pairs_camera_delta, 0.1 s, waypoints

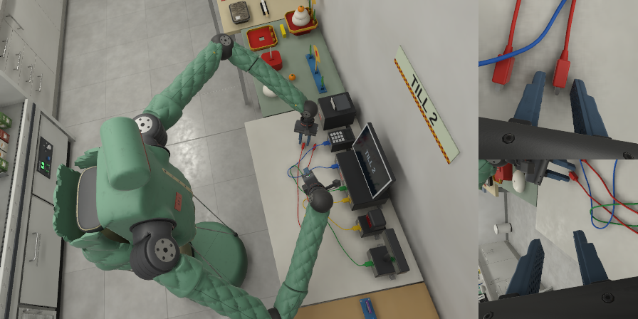R 294 61 1469, -4 -44 90, 54 74 39, 34. L 338 -88 1804, 2 72 69, -93 -23 27, 29. Base. Camera 2468, -15 -45 -88

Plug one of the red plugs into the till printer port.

R: position x=+0 y=+0 z=+1 rotation rx=+0.0 ry=+0.1 rz=-0.3 grip=+1 | L: position x=-1 y=+0 z=+0 grip=-29 | base forward=+0 left=+0 turn_left=+0.0
